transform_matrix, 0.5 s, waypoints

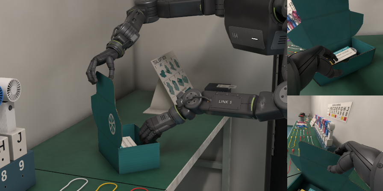R 628 -55 1067, 16 50 -85, 98 -2 18, 33, tips 13 17 105, 18 62 105, 3 62 105, -11 62 102, -23 65 92. L 497 17 878, 11 -50 -86, -99 2 -14, 28, tips 13 -19 104, 18 -59 105, 3 -60 106, -11 -60 102, -23 -62 92. Base. Camera 1061 1322 1369, -37 -90 -24, -92 39 -1
right matrix: -0.074 0.984 0.161 0.628 0.868 -0.016 0.497 -0.055 0.492 0.177 -0.853 1.067; gripper: 0.033; thumb: 0.013 0.017 0.105; index: 0.018 0.062 0.105; middle: 0.003 0.062 0.105; ring: -0.011 0.062 0.102; little: -0.023 0.065 0.092
left matrix: -0.085 -0.990 0.112 0.497 -0.865 0.017 -0.502 0.017 0.495 -0.140 -0.858 0.878; gripper: 0.028; thumb: 0.013 -0.019 0.104; index: 0.018 -0.059 0.105; middle: 0.003 -0.060 0.106; ring: -0.011 -0.060 0.102; little: -0.023 -0.062 0.092
base: 0.000 0.000 0.000

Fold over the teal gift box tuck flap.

right matrix: -0.075 0.984 0.163 0.628 0.868 -0.016 0.497 -0.055 0.491 0.179 -0.852 1.065; gripper: 0.022; thumb: 0.013 0.023 0.105; index: 0.018 0.057 0.105; middle: 0.003 0.057 0.105; ring: -0.011 0.057 0.102; little: -0.023 0.060 0.092
left matrix: -0.084 -0.990 0.113 0.497 -0.865 0.016 -0.501 0.017 0.494 -0.140 -0.858 0.876; gripper: 0.018; thumb: 0.013 -0.024 0.104; index: 0.018 -0.053 0.105; middle: 0.003 -0.054 0.106; ring: -0.011 -0.055 0.102; little: -0.023 -0.056 0.092
